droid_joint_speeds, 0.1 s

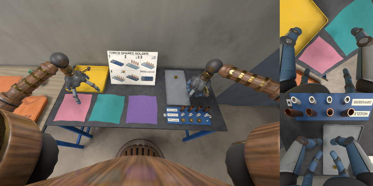R joints 74 79 -108 114 73 -79 -1, 557 -401 123, -1 0 -100, 71 71 0, 45, tips 0 -32 179, 32 0 179, 0 32 179, -32 0 179. L joints 84 67 -95 119 67 -97 125, 528 441 168, 0 0 -100, 0 -100 0, 195, tips 0 110 179, 110 0 179, 0 -110 179, -110 0 179. Torso joints 469. Base. Camera 103 2 848, 51 2 -86, 3 -100 0

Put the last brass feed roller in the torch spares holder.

[-0.36, -0.03, 0.13, -0.42, 0.11, -0.01, -0.07, 0.77, 0.000, 0.000, 0.000, 0.000, 0.000, 0.000, 0.000, 0.000, 0.000, 0.000, 0.000, 0.000, 0.00, 0.00, 0.00, 0.00, 0.00, 0.00, 0.00, 0.00, 0.000, 0.000, 0.000, 0.000, 0.000, 0.000, 0.000, 0.000, 0.000, 0.000, 0.000, 0.000, 0.000, 0.000, 0.000, 0.00]
